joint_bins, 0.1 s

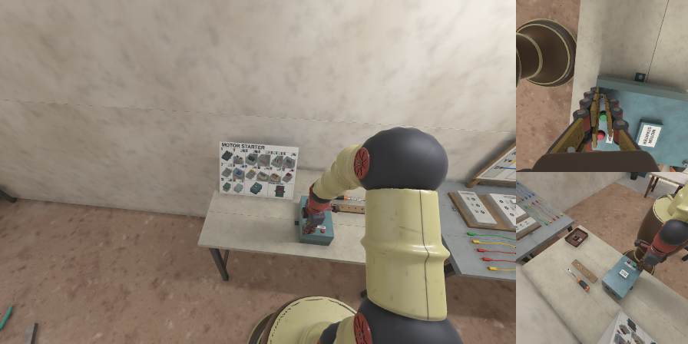R joints 8 6 42 107 0 26 -99, 457 -63 122, -1 0 -100, 100 3 -1, 8. Torso joints 262. Base. Camera 55 186 972, 66 -4 -75, -6 -100 0

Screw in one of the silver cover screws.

129 128 128 128 132 128 148 1 128 128 128 128
